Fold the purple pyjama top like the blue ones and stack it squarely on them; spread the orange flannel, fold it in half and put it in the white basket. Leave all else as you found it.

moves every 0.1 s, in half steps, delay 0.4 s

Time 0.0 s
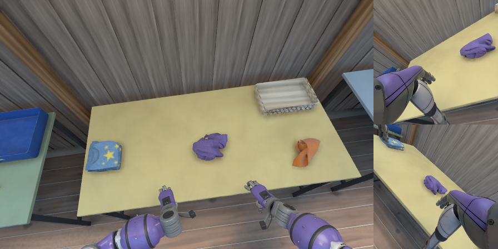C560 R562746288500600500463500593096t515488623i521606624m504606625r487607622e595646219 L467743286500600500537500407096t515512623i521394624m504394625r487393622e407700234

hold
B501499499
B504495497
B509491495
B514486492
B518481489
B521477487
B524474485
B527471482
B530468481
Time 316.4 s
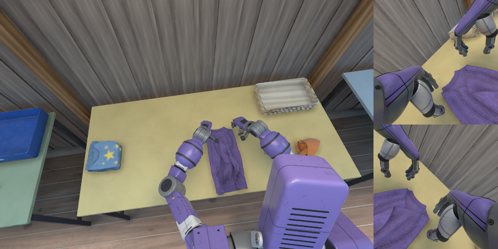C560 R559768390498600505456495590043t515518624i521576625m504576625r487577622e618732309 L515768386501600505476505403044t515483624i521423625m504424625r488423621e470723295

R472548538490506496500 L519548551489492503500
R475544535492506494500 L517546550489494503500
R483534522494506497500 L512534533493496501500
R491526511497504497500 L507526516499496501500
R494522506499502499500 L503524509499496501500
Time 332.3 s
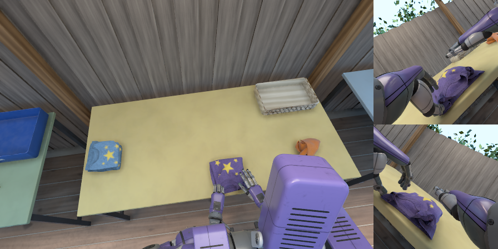C560 R563779308478581554469441575027t558603574i526641600m504649606r483640602e651747234 L527779301510581558487559421038t515480624i521427625m504427625r487426621e448739230

R475518560493512498500
R476518548496510499500
R479516536499510499500
R481518532499508499500
R482518531497508500500
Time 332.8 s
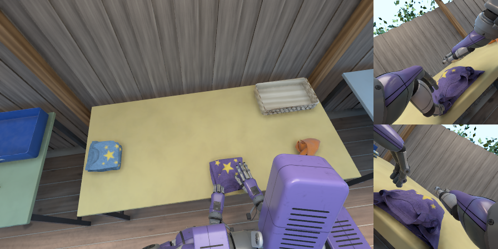C560 R559782319483583553475444579029t555604575i526643597m504653602r483645597e643753239 L527779301510581558487559420038t515480624i521427625m504427625r487426621e448739230

R485518531497508500500
R485518528500506500500
R490518518500504500500
R496520507
R500520500
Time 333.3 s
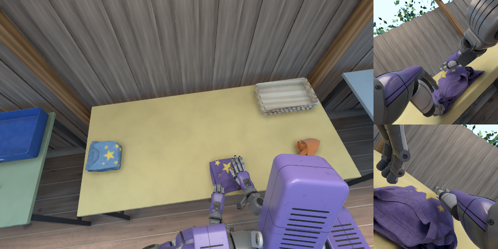C560 R554787328488585552481447583030t555604575i526643597m504653602r483645597e631760245 L527779301510581558487559420038t515480624i521427625m504427625r487426621e448739230

R500520500e501500501
R500520500e501500504
R500518500
R500510500
R500504500
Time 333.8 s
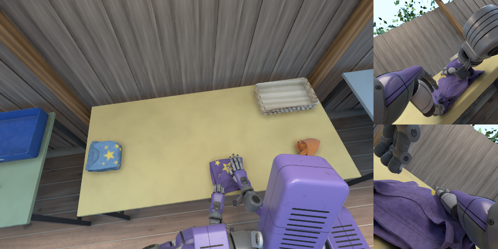C560 R552793332490585552483447583029t555604575i526643597m504653602r483645597e626762246 L527779301510581558487559421038t515480624i521427625m504427625r487426621e448739230

Rt501500500
hold
Ri501500500
hold
hold
R500504500
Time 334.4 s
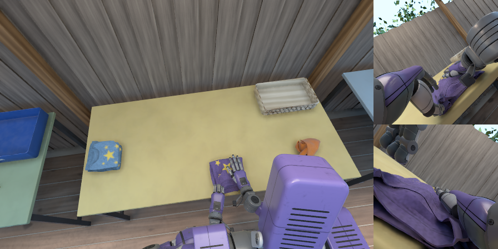C560 R552796332490585552483447583030t555604575i526643597m504653602r483645597e626762247 L527779301510581558487559421038t515480624i521427625m504427625r487426621e448739230

R500508500497500500500
R500510500
R500510500497500500500
R500510500496500499500t499500500
R500510500i500500501
R499512499
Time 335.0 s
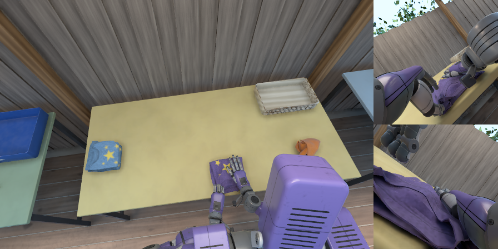C560 R552797332490585551483448584030t556604575i527643597m504653602r483645597e626762247 L527779301510581558487559421038t515480624i521427625m504427625r487426621e448739230

R500512497497500500500
Rt501500500i500499501
Ri500499500
Rt501500500
hold
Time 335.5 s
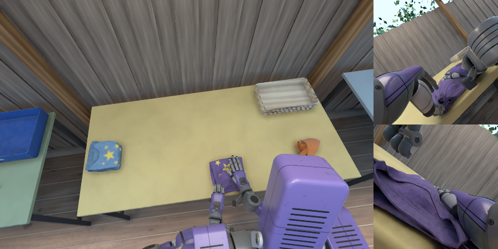C560 R552799332490586550483449585030t554604574i527645595m504653602r483645597e625762247 L527779301510581558487559421038t515480624i521427625m504427625r487426621e448739230

Rt502499500
Rt501500500i500500498
Rt502499500i500501498
Rt501499500i501501497
Rt500500501i501501497
Ri501501496
Rt499500501i501502495
Ri501501496
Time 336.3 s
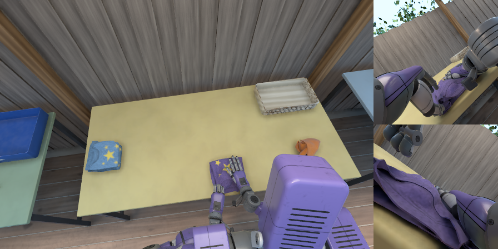C560 R552799331489587549484450585030t557604574i526644596m504653602r483645597e625762247 L527779301510581558487559421038t515480624i521427625m504427625r487426621e448739230

Ri501499499
Ri501500499
Ri500499501
Ri500498503
Ri499497504m500499500
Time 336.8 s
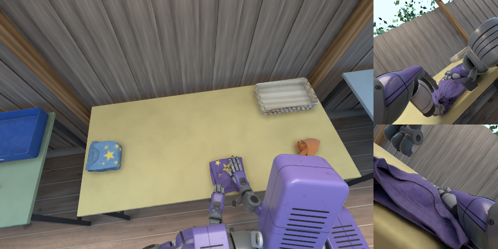C560 R552800331490587549483450585031t556604574i527646591m504654602r483645597e625762247 L527779301510581558487559421038t515480624i521427625m504427625r487426621e448739230

R501504496i499497505 L501500499
R502504493t500499501i499497505 L501500496
R502504490i499496506 L500498494
R502504490i500496506m500501500 L500498494
R502504490i500497504 L501500496501500499500
R502504490i500498503 L500500497e499498504
R502504490 L500500497
